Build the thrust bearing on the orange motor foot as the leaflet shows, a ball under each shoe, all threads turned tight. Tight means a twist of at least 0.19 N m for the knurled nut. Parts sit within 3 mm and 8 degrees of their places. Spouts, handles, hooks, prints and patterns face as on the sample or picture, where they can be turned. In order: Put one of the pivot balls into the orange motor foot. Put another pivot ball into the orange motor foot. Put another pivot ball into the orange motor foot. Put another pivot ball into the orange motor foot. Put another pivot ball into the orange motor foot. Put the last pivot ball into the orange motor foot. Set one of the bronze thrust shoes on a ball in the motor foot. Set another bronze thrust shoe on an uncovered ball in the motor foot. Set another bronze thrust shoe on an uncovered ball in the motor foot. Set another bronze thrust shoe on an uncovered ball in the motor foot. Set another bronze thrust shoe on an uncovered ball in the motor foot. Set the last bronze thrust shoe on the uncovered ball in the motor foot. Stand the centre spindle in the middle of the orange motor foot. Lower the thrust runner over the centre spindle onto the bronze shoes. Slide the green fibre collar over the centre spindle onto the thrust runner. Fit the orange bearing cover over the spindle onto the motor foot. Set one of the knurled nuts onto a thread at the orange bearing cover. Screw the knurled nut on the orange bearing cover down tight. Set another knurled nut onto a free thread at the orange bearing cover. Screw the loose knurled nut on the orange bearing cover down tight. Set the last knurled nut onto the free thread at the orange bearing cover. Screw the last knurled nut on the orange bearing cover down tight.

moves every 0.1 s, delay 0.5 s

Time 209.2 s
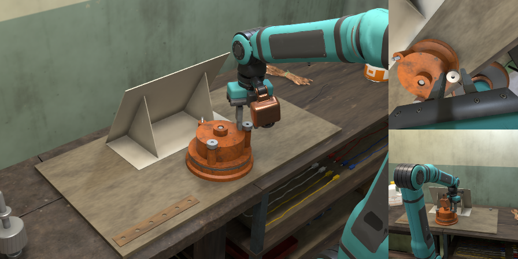C533 R541682540500600500595500531035

R500499499500532500500
R501499499500552500500
R501499499500563500500
R501499499500567500500
R501499499500568500490
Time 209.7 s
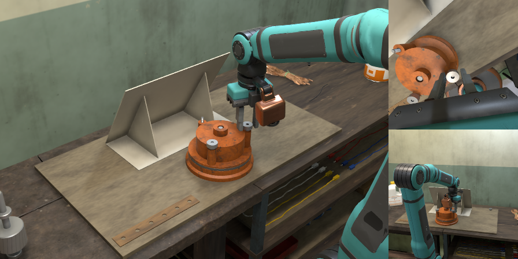C533 R541682540500600500594500534034

R501499499500568500500
R501499499500568500500
R501499499500568500500
R501499499500568500500
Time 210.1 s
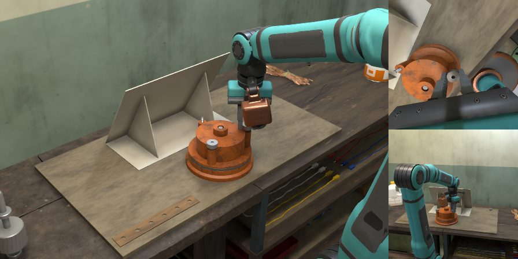C533 R541682540500600500598500479027

R501499499500568500500
R501499499500568500500
R500499499500568500500
R500499499500568500500
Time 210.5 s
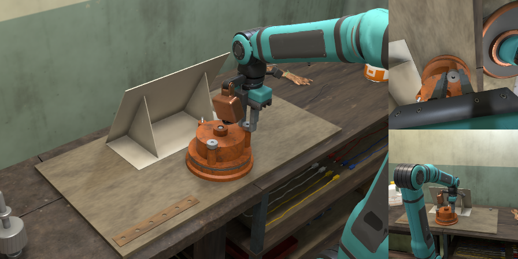C533 R541682540500600500555500416027

R500499500500568500500
R500499500500568500500
R500499500500568500500
R500499500500568500500
